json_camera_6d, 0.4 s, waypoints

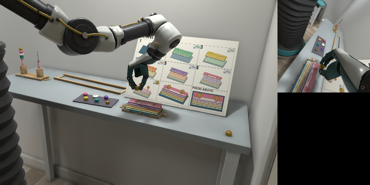R -6 -24 893, -4 93 36, -89 -20 41, 12, tips 15 32 124, 23 60 125, 6 58 125, -10 43 56, -22 42 51. Base. Camera 390, 4 -93 -36
{"arm": {"position": [-0.006, -0.024, 0.893], "rotation": [-0.458, 0.301, -0.837, -0.888, -0.199, 0.415], "gripper": 0.012, "thumb": [0.015, 0.032, 0.124], "index": [0.023, 0.060, 0.125], "middle": [0.006, 0.058, 0.125], "ring": [-0.010, 0.043, 0.056], "little": [-0.022, 0.042, 0.051]}, "base": [0.000, 0.000, 0.000]}

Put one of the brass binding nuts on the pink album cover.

{"arm": {"position": [-0.009, -0.012, 0.896], "rotation": [-0.458, 0.301, -0.837, -0.888, -0.198, 0.415], "gripper": 0.000, "thumb": [0.016, 0.042, 0.121], "index": [0.022, 0.055, 0.124], "middle": [0.006, 0.054, 0.124], "ring": [-0.010, 0.043, 0.056], "little": [-0.021, 0.042, 0.051]}, "base": [0.000, 0.000, 0.000]}
